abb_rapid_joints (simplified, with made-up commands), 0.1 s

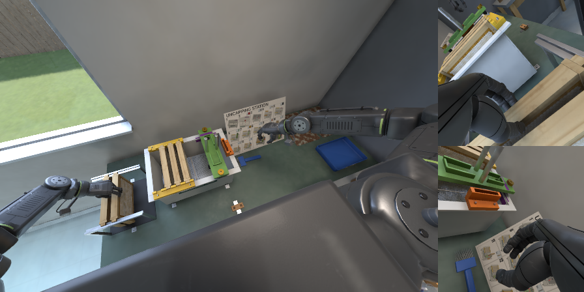R joints 92 83 -131 107 91 -17 -18, 424 -360 296, 0 0 -100, 82 57 0, 24, tips 13 21 104, 20 57 105, 5 57 105, -9 34 56, -18 33 50. L joints 44 53 -77 53 125 -63 -114, 442 376 171, 0 1 -100, 0 100 1, 21, tips 12 -23 105, 20 -57 105, 5 -57 105, -8 -34 51, -18 -33 45. Torso joints 933. Base. Head -19 57. Camera 120 -23 864, 51 -18 -84, -33 -94 0
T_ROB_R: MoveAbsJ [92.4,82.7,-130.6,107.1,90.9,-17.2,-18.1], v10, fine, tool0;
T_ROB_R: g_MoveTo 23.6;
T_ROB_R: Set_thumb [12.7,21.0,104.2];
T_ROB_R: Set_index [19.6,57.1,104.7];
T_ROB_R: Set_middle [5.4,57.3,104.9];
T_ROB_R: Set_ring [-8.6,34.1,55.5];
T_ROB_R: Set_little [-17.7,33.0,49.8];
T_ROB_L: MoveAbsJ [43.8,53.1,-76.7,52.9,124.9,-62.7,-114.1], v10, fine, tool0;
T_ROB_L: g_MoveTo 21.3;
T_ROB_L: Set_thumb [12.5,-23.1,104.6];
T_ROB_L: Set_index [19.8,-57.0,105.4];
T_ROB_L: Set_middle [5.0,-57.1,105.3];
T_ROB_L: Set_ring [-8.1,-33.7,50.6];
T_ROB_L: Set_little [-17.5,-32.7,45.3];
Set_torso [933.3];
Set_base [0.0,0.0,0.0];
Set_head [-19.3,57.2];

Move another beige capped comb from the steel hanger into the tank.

T_ROB_R: MoveAbsJ [92.4,82.9,-130.6,107.2,90.9,-17.2,-18.3], v10, fine, tool0;
T_ROB_R: g_MoveTo 23.5;
T_ROB_R: Set_thumb [12.9,21.1,104.2];
T_ROB_R: Set_middle [5.4,57.4,104.9];
T_ROB_R: Set_ring [-8.7,33.9,54.7];
T_ROB_R: Set_little [-17.4,33.0,49.9];
T_ROB_L: MoveAbsJ [46.4,56.9,-79.3,59.1,125.7,-61.7,-111.1], v300, fine, tool0;
T_ROB_L: g_MoveTo 6.6;
T_ROB_L: Set_thumb [15.6,-50.3,93.6];
T_ROB_L: Set_index [17.9,-41.5,100.5];
T_ROB_L: Set_middle [4.5,-43.6,100.0];
T_ROB_L: Set_ring [-8.1,-33.8,48.9];
T_ROB_L: Set_little [-17.4,-33.2,44.1];
Set_base [0.0,0.1,0.0];
